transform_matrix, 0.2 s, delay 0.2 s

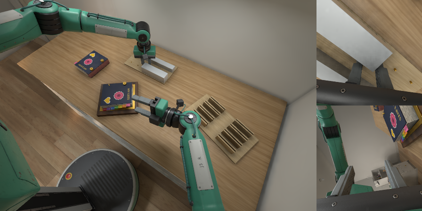R 476 -73 170, -32 94 -9, -12 -14 -98, 60. L 729 163 21, 0 0 -100, -66 75 0, 24. Base. Camera 344 -337 659, 33 36 -87, 70 -71 -3
right matrix: 0.939 -0.120 -0.322 0.476 0.305 -0.137 0.942 -0.073 -0.157 -0.983 -0.092 0.170; gripper: 0.060
left matrix: -0.753 -0.658 -0.003 0.729 -0.658 0.753 -0.002 0.163 0.004 0.000 -1.000 0.021; gripper: 0.024
base: 0.000 0.000 0.000

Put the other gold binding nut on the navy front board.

left matrix: -0.753 -0.658 -0.003 0.729 -0.658 0.753 -0.002 0.163 0.004 0.000 -1.000 0.029; gripper: 0.013
